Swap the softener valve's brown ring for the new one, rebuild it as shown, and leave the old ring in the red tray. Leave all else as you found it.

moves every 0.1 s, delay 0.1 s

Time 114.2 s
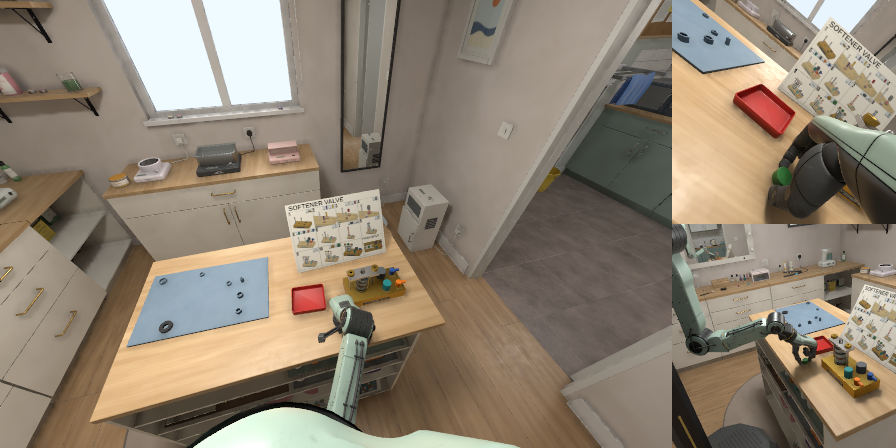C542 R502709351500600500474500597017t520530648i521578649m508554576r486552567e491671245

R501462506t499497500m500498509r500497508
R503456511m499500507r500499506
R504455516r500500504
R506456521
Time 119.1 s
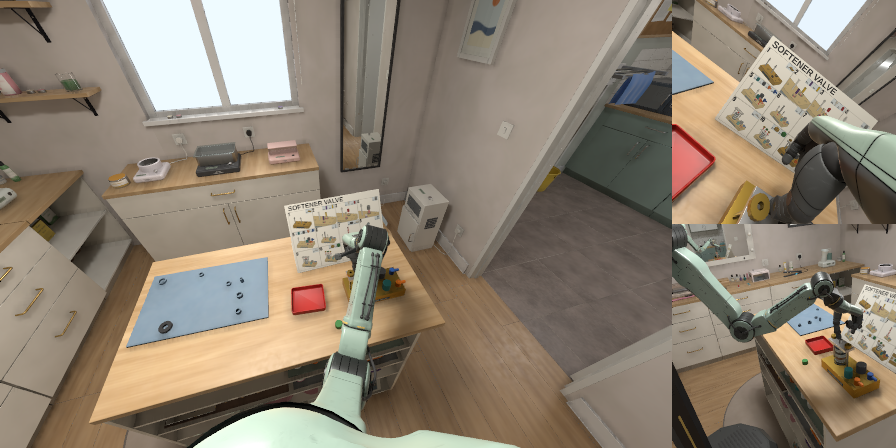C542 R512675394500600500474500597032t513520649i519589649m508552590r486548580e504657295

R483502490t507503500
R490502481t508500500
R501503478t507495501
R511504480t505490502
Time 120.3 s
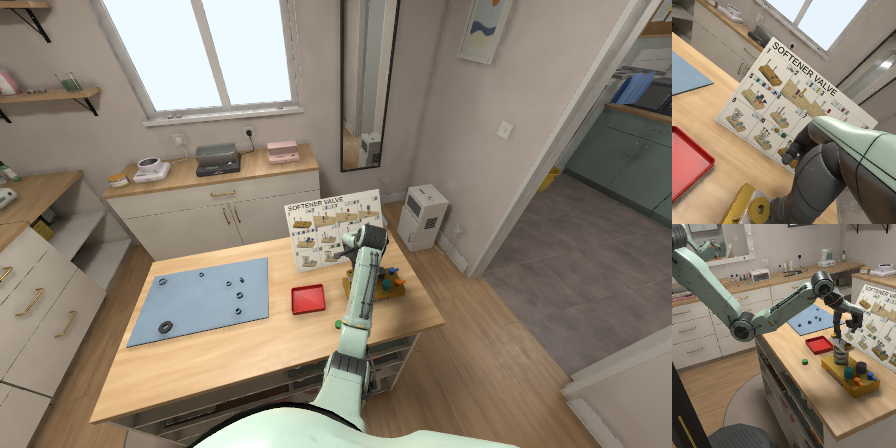C542 R511674395500600500474500597033t512518648i519589649m508552590r486548580e503657295

R485503485t509504500
R494503478t509499501
R506503478t506494501
R516504484t503488502
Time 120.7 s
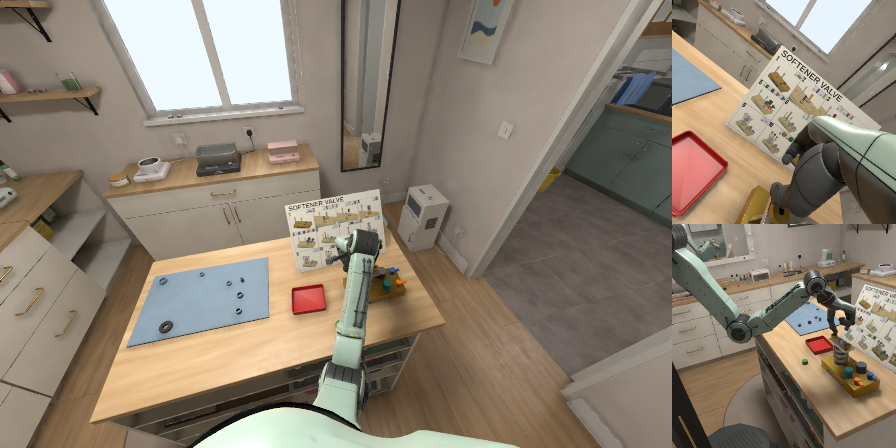C542 R507674388500600501474499597017t522535647i519589649m508552590r486548580e501659291

R521504496t497486502
R522503509t492488501
R514502520t490495500
R503502526t490503500
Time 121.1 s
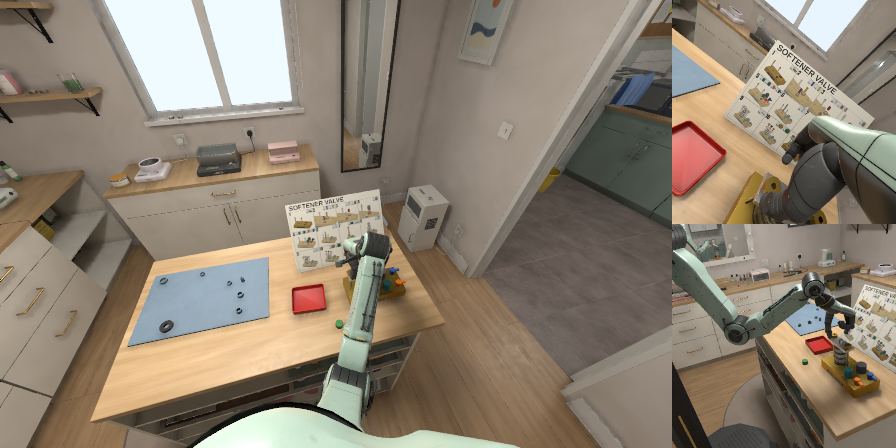C541 R514674388500600500475500597037t524514649i519589649m508552590r486548580e503660291

R490502523t494508500
R481502515t499510500
R479501502t503508500
R482502490t507506500
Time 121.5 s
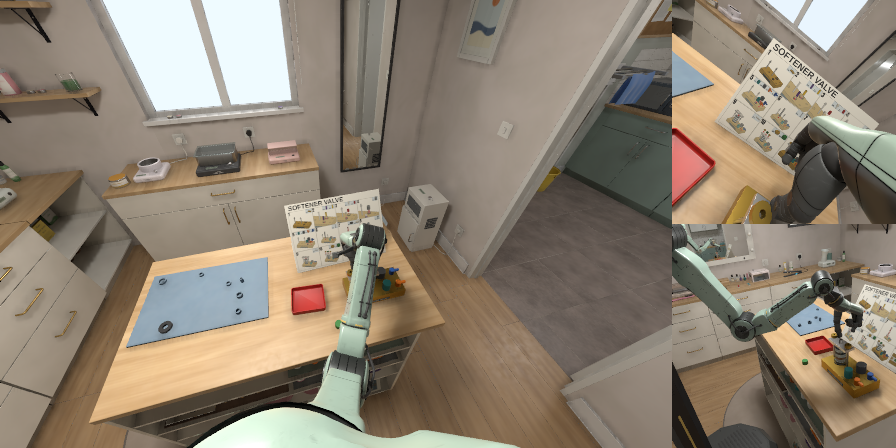C542 R510674395500600500474500597030t512522649i519589649m508552590r486548580e503656296

R491503481t507502500
R501503477t507497500
R512503481t504491501
R518504488t500485502
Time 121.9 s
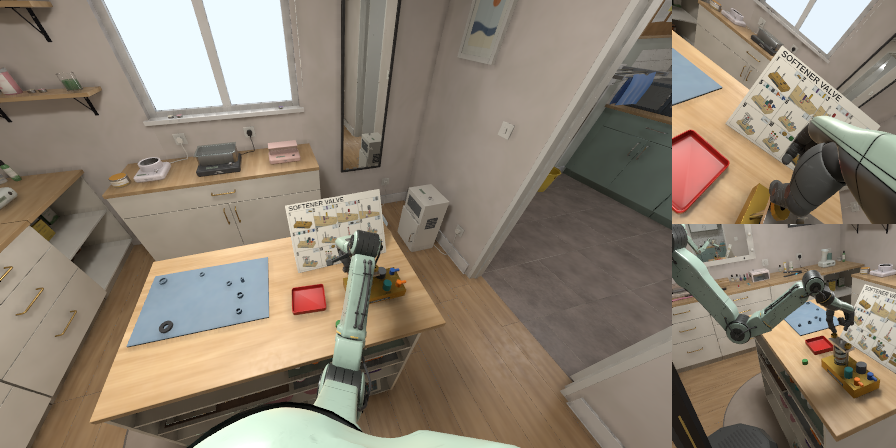C542 R508674387500600501474499597016t525536647i519589649m508552590r486548580e501660290

R515504495t494484502
R509503500t489487501
Rt490494500
R500502502t495499500
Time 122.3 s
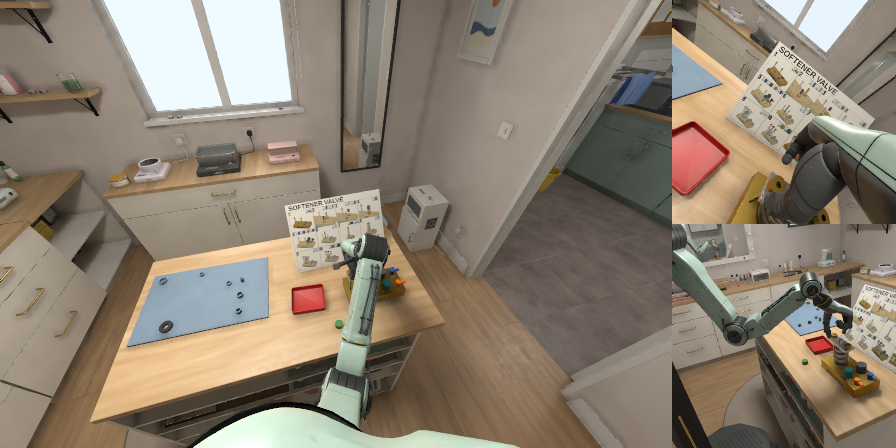C542 R512674385500600500474500597033t520518649i519589649m508552590r486548580e502660288

Rt500504500
Rt502506500
hold
Rt502504500
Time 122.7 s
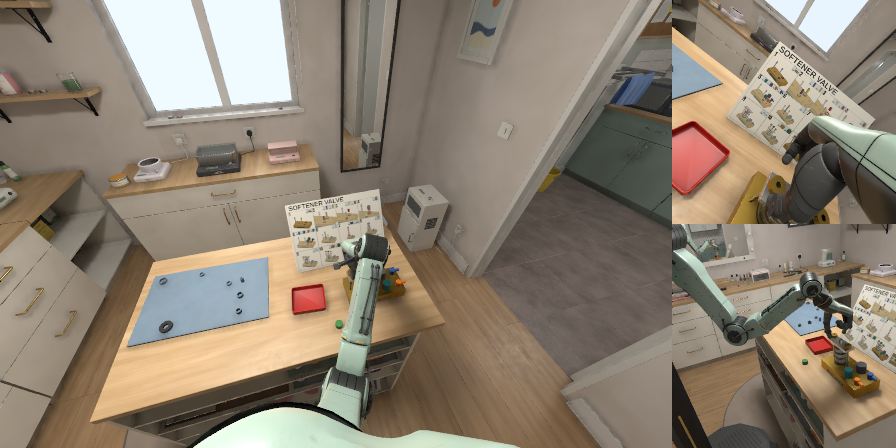C542 R512674385500600500474500597031t518520649i519589649m508552590r486548580e502660289

R501502503
R505502508t501504500
R510502515t501505500
R506502522
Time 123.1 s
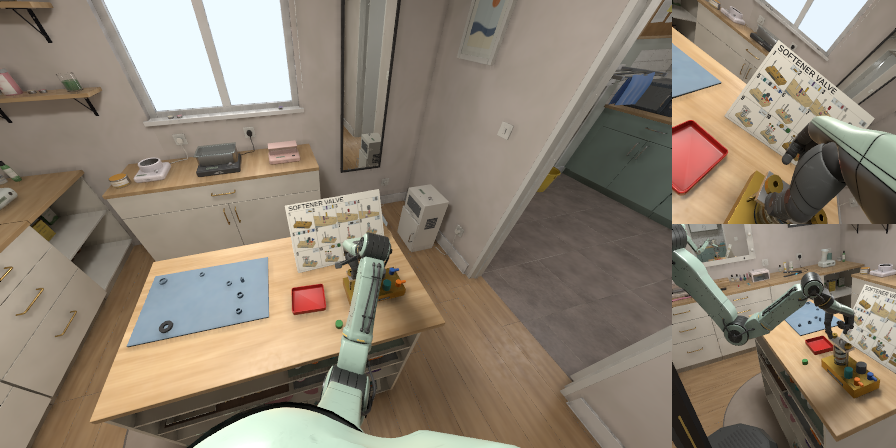C541 R514674386500600500474500597032t520519649i519589649m508552590r486548580e503660290

R497502525t500509499
R486502521t502510499
R480502512t504509499
R479501499t505504499
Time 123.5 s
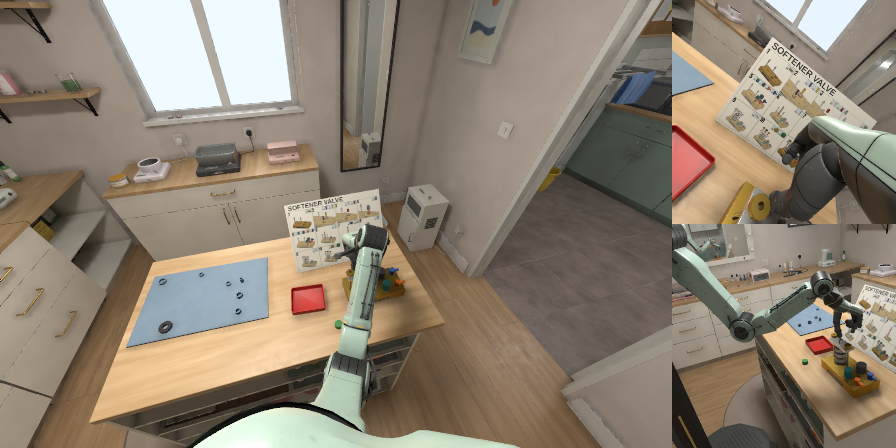C542 R511674394500600500474500597025t518527648i519589649m508552590r486548580e503657295

R484501488t502499500
R495502482t500496501
R504502481t499494501
R513503485t497491501
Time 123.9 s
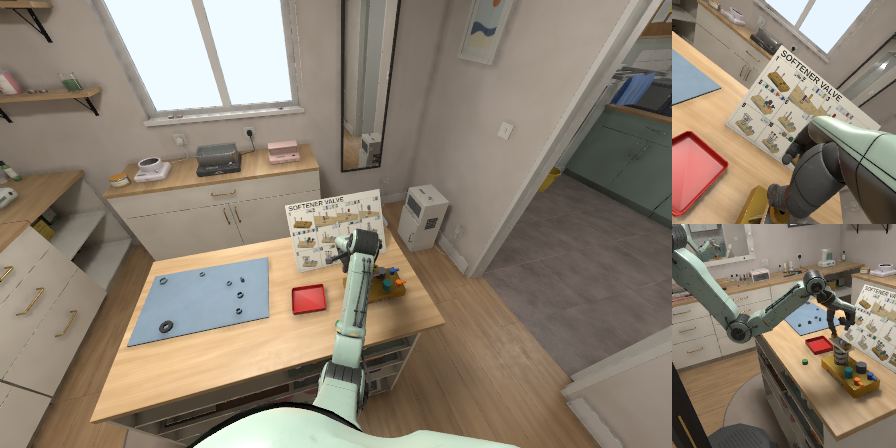C542 R507674388500600501474499597020t523532648i519589649m508552590r486548580e501659291

R518503491t494489501
R515502497t492491501
Rt492496500
Rt498501500
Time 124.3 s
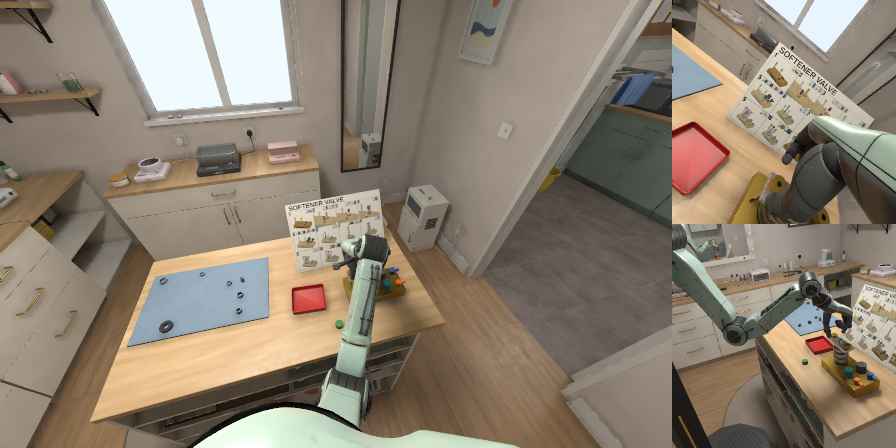C542 R512674385500600501475499597032t519520649i519589649m508552590r486548580e502661288

Rt501503500
Rt502504500
hold
Rt502503499
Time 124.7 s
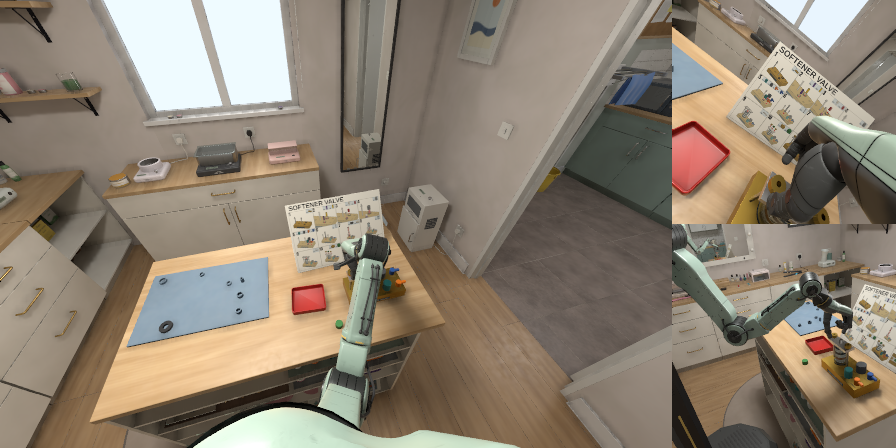C542 R512674384500600500474500597030t518521649i519589649m508552590r486548580e503661288

Rt502503499
R500502503t502503499
R503502506t502504500
R507501510
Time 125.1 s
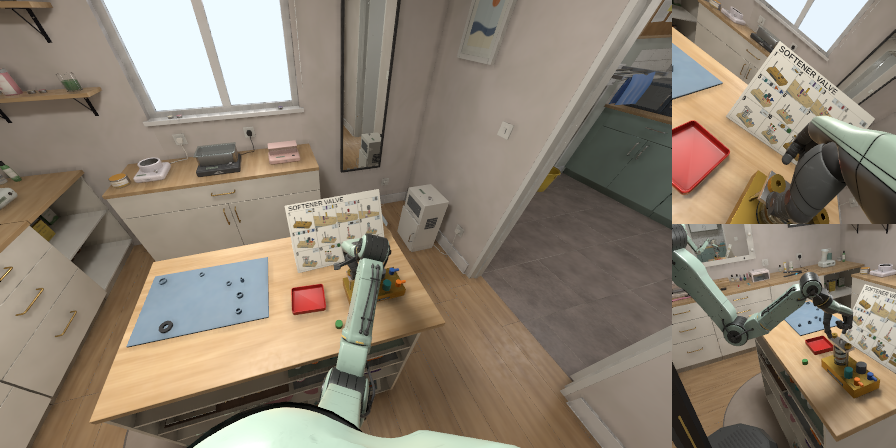C542 R512674385500600500474500597030t520521648i519589649m508552590r486548580e502660288

R507501513t500506500
R505502515
R501502517t500509499
R496502517t501510499
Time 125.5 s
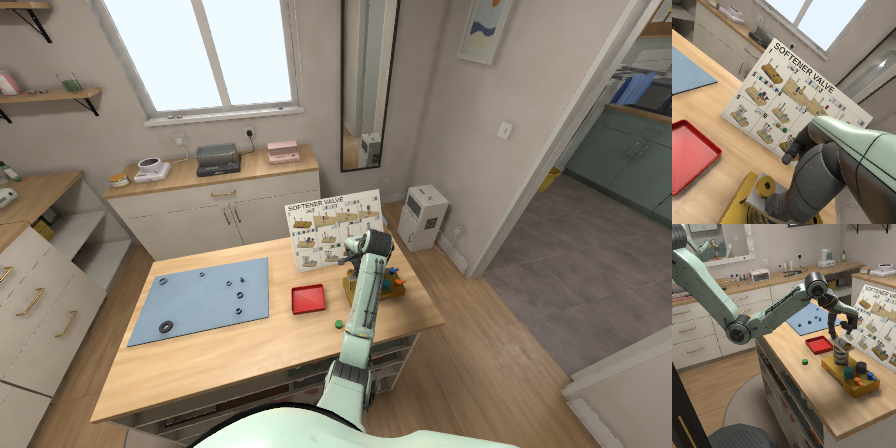C542 R515674389500600500474500597032t518520649i519589649m508552590r486548580e504659292

R492502514t503509499
R489501511t504507499
R488502507t504503500
R488502504t503500500
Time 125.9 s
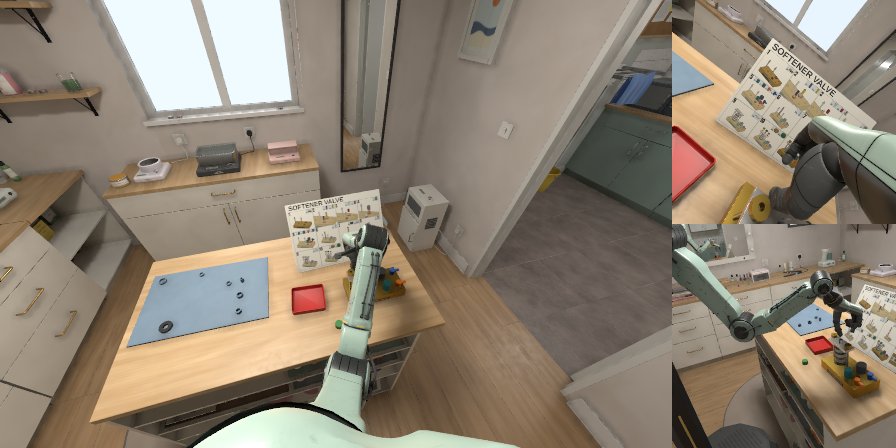C542 R512674394500600500474500597022t520530648i519589649m508552590r486548580e504657295

R489502500t500496501
R491502496t499494501
R493502492
R495502490t499494501
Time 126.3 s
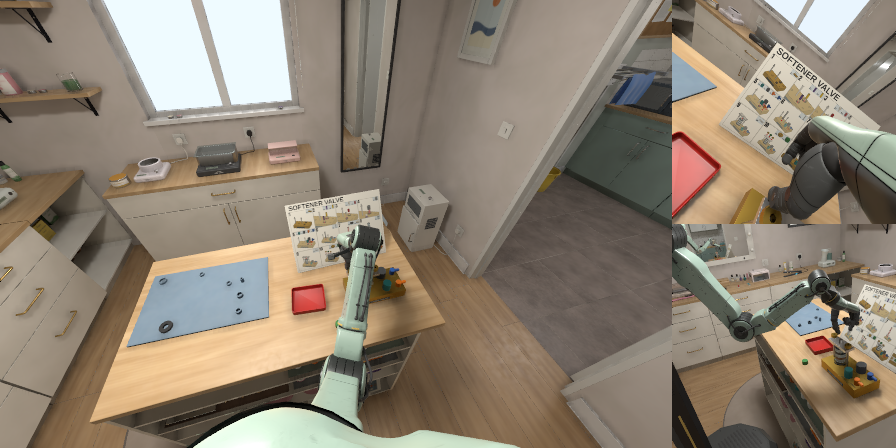C542 R508674393500600500474500597022t520529648i519589649m508552590r486548580e501657294

R499503488t499492501
R503503487t499489501
R507503488t497487501
R511503491t495486501
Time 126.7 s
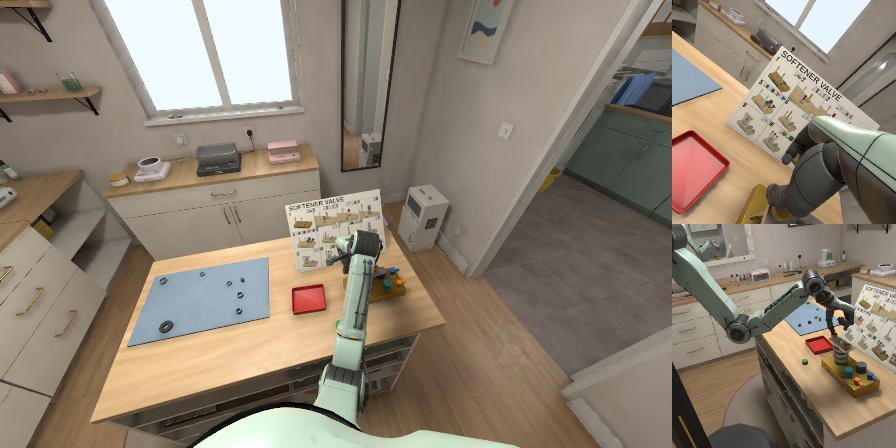C542 R507674387500600501474499597022t524529648i519589649m508552590r486548580e501660290

R514503495t493489500
R514502500
R511502505t496499500
R509502508t501505500
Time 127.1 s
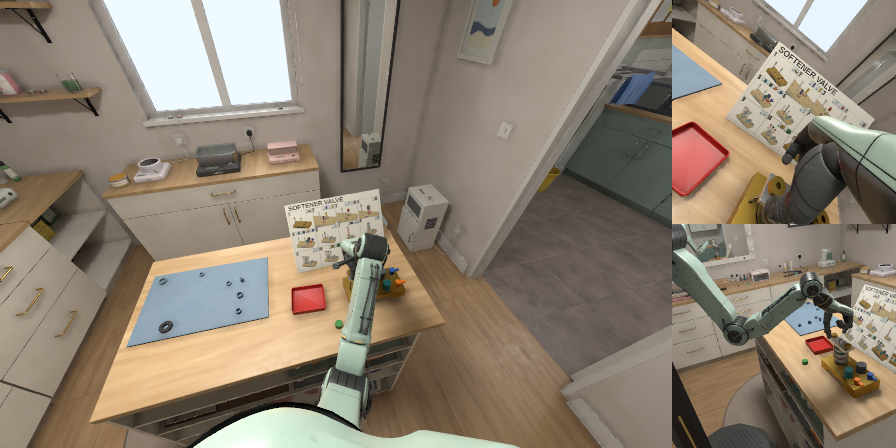C542 R512674385500600500474500597035t517516649i519589649m508552590r486548580e502660289

R507501510t502507500
R505501511
R507501505t502506500
R507501495t502506500
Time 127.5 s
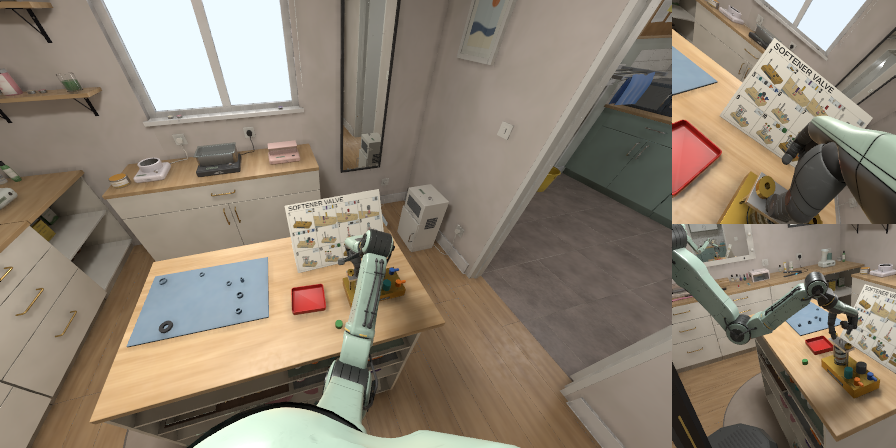C542 R515674389500600500474500597031t518520649i519589649m508552590r486548580e504659292

R497501485
R488501481500503500500t501500500
R489502487500517500500t500499500
R495503497499532500500
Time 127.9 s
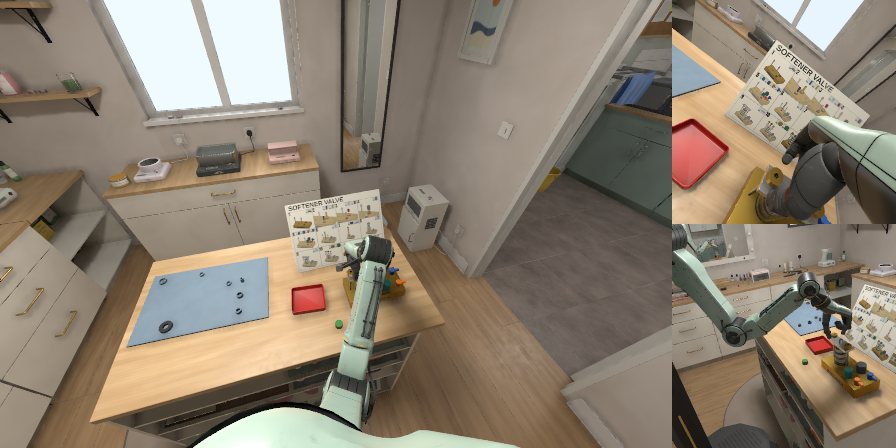C542 R514673382500600501480499598027t520524649i519589649m508552590r486548580e503661287

R499503502499539500500
R500502503500540500500
R500502502500540500500
R500502501499540500500
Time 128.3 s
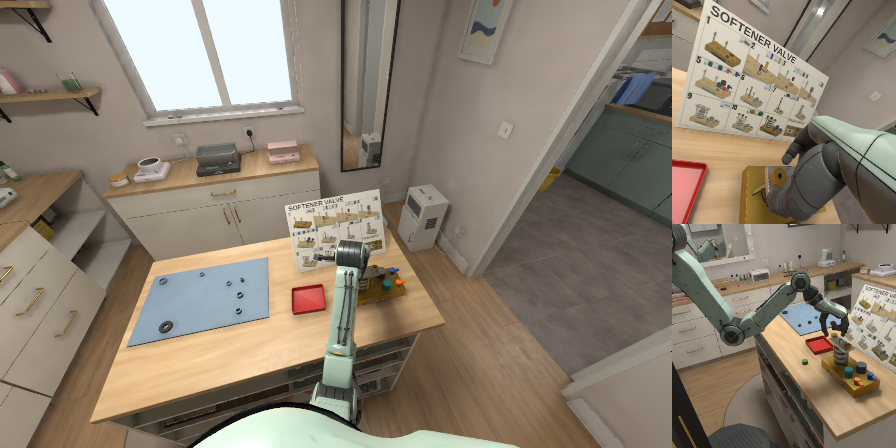C542 R513674381499600500536500593028t520524649i519589649m508552590r486548580e496663283

R500502502499540499500
R500502503499537499500
R499502503499523499500
hold
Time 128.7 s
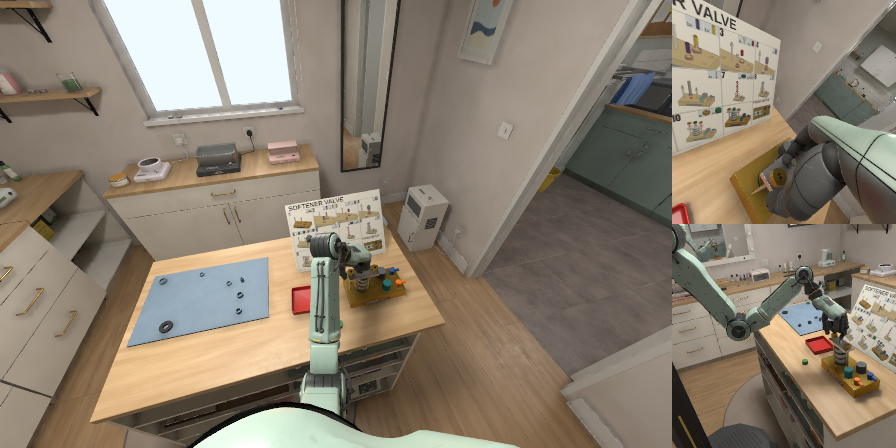C542 R513674381499600501580500560028t520524649i519589649m508552590r486548580e491661288

R500502501
R500502501500500500500
R500502502
Rt500502500
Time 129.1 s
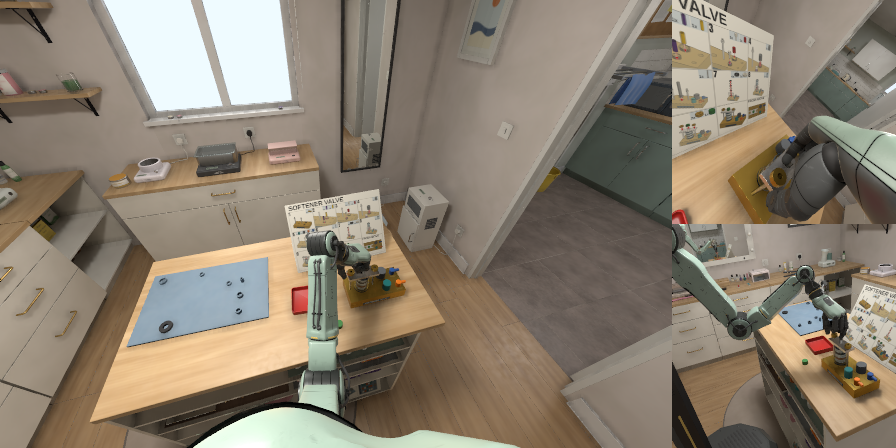C542 R513673381500600500582500557028t520524649i519589649m508552590r486548580e490661289

Rt500506500i500496501
Rt500509500i501493501
Rt500511500i501490501
R500502502500498500500t500506500i501489500
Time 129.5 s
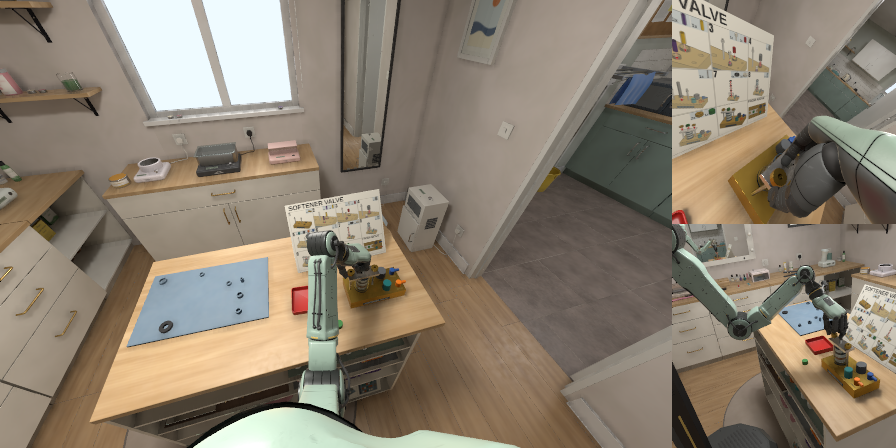C542 R513674381500600500582500558018t520531649i520585651m508552590r486548580e490661289

R500503502499483500500t500499500
R500503502499467500500t500501499i500497499
R500502502500460500500t500506498i500495498m500500499r500500499
R500501502501459500500t501512497i502490497m500500496r500500496
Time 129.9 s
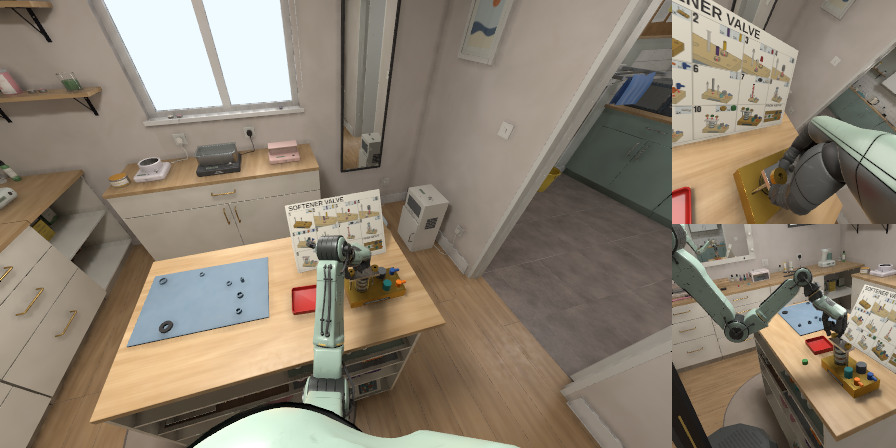C542 R514674381500600499558501581012t520533649i521576650m508552590r486548580e492662286

R499501502501460501500t501515496i502487496
R499501502501460501500m500500496r500500496
R499501502501460501500m500500496r500500497
R500501502500459501500t501512497m500500496r500500497
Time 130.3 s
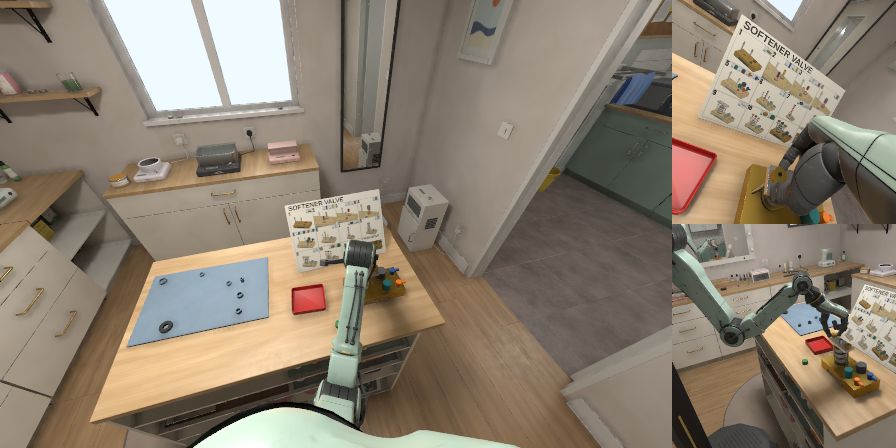C542 R513674381501600500501500600010t520535648i521575650m508552585r486548575e498663283

R500501502500458501500i502487496m500500496r500501497
R499501502500457501500m500500496r500501497
R499501502500457501500
R500501501499456501500m500500497r500501497
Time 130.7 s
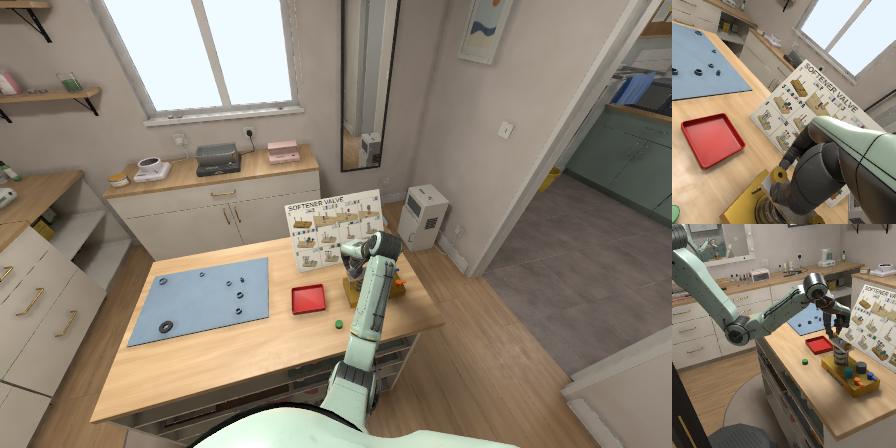C542 R513674382501600500441500580010t519535648i521575650m508553580r486549571e506659291

R500500501499464501500
R500498502500482501500m500501497r500501498
R500498501
Rt502510498i502489497r500501499
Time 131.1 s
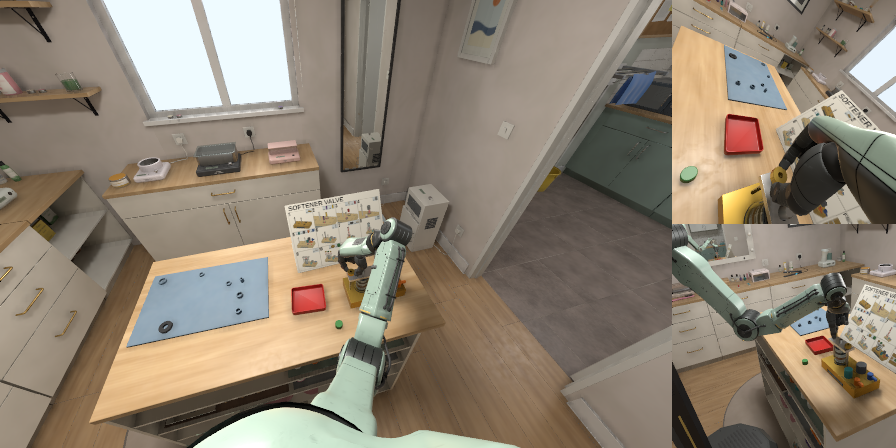C542 R513673381500600501413500550010t519535648i521575650m508553576r486551568e511652300

Rt501506499i501494499r500501499
Rt501505499i501495499r500501500
R500502503m500500501r500500501
hold
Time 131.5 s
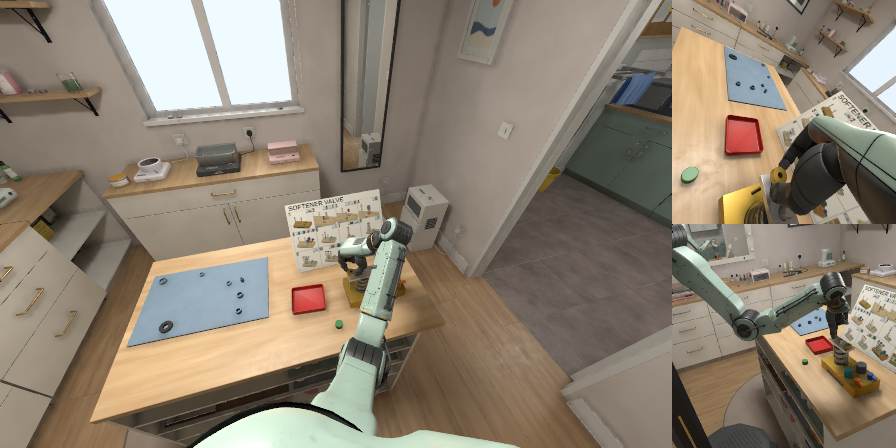C542 R513673381500600500413500550011t520535648i521576650m508554576r486552568e512652301

R500500501m500500502
R500496500499503500500
R501492499499506500500
R505492493500509500500
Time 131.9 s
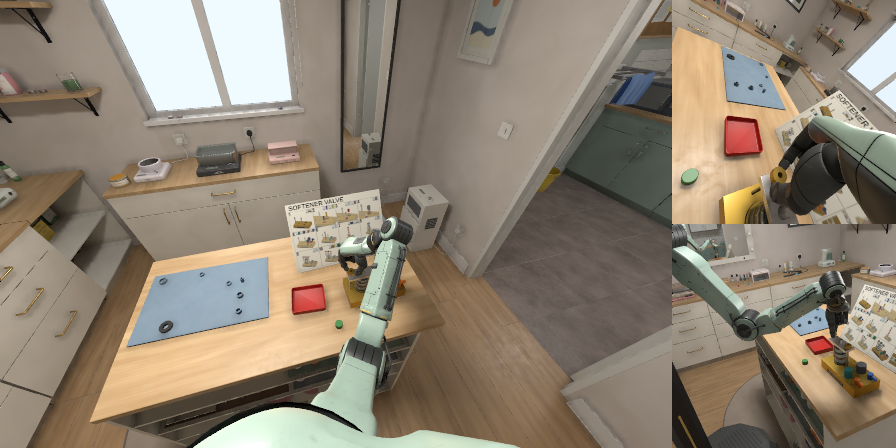C542 R513671381500600500415500553011t520535648i521576650m508553577r486551568e512652301

R509496486500512500500
R511503480500515500500i500493498
R512509478500517500500t501507499i501492498m500500499
R512513478500518500500t501509498i501491497
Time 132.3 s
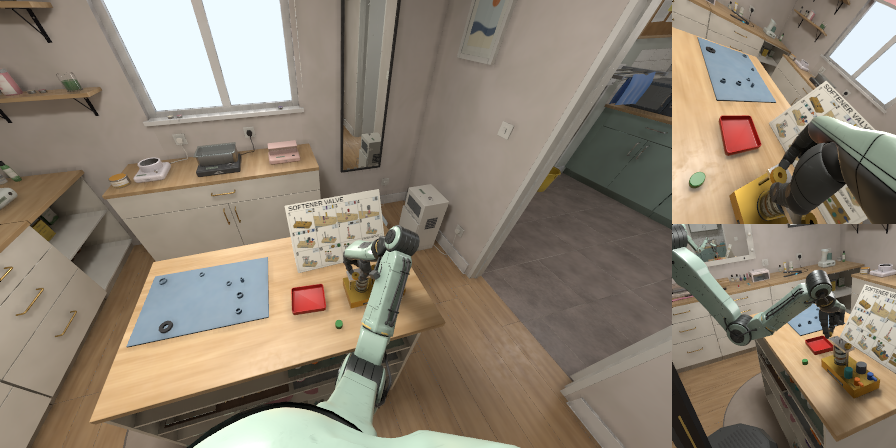C542 R518670374500600500427500569011t520534648i521576650m508553578r486551568e511656294

R511516478499518500500t501511497i501490497r500500499
R511518479499518500500t502512497i502489497
R511519480500517500500t502513497i502487497m500501499
R511520481500517500500i502487496
